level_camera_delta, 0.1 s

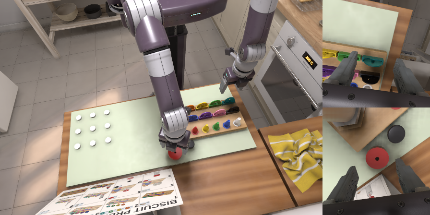R 8 688 255, 0 100 1, 95 0 -32, 72. L 251 659 494, -2 99 12, 98 0 18, 69. Base. Camera 776, -5 85 53, 100 6 0

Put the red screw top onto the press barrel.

R501521499499500500500 L500500499500500500500
